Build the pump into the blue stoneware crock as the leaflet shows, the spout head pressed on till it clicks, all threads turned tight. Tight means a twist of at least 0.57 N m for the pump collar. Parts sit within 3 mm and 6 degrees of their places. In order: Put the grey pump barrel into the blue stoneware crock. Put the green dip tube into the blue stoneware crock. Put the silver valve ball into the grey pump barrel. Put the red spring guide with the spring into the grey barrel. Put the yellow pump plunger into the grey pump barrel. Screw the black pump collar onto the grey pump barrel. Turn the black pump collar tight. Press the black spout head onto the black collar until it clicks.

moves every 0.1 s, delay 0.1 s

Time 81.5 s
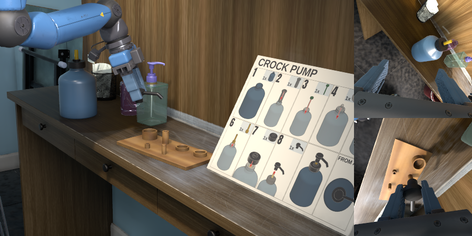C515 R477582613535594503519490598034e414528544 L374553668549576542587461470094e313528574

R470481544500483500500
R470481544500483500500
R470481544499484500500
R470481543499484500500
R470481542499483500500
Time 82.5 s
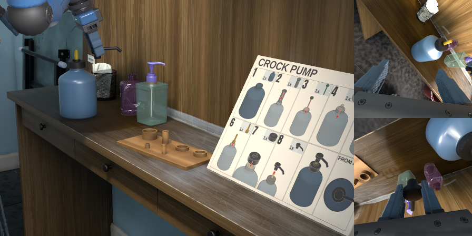C515 R444560661529594519456495590034e419525570 L374553668549576542587461470094e313528574

R469482542497484500500
R470485541497483500500
R473494537498485500500
R477502531500488500500
R484507521500491500500
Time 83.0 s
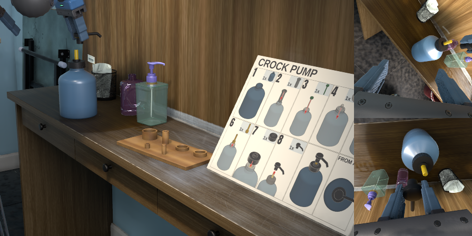C515 R429554681524595521434500575034e416517591 L374553668549576542587461470094e313528574

R491508512500494500500
R497505505
hold
hold
R500500499
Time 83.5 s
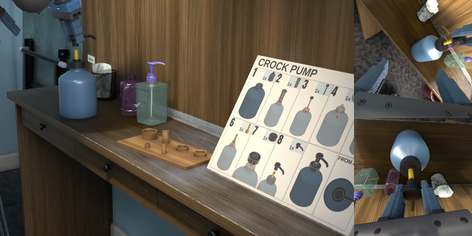C515 R424557688522595523427500568034e414514596 L374553668549576542587461470094e313528574

hold
R500503499
R501508499499500500500
R501511499
R501512500
R500515500
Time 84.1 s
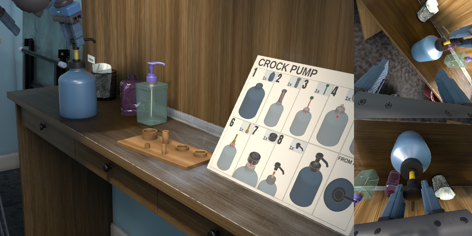C515 R425560688522595522427501568034e415514595 L374553668549576542587461470094e313528574

R500517499
R500520497499500501500
R501523496498500501500
R501524494497500500500
R500525493496500500500
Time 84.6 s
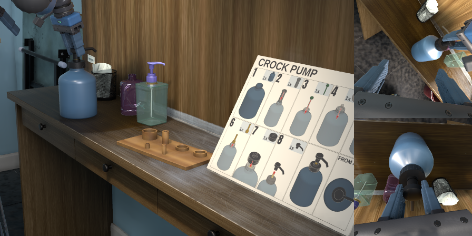C515 R425567688521595522427500568034e415515595 L374552668549576542587461470094e313528574

R501527492496500503500
R501523493496500507500
R502519494493500506500
R502518495489500501500
R501518496490500496500
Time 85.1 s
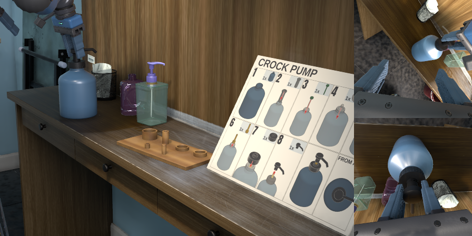C515 R424568687517596521427498568034e416514596 L374552668549576542587461470094e313528574

R501517496495500491500
R501517496501500490500
R501517495507499495500
R501517494508499501500
R502517494505500508500
